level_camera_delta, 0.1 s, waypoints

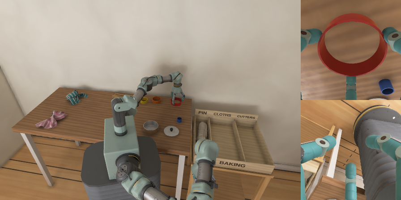R 214 838 535, -1 100 0, -98 -1 18, 49, tips 0 -32 146, 28 16 147, -28 16 146. L 209 954 1424, 0 100 0, 100 0 0, 92, tips 0 56 147, 45 -26 147, -46 -26 147. Base. Camera 1880, -1 55 83, 100 2 0

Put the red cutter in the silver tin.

R500500499499501499500t500500500i500500500m500500500 L470485433499501500485t500491500i487507499m513507499 B500500500
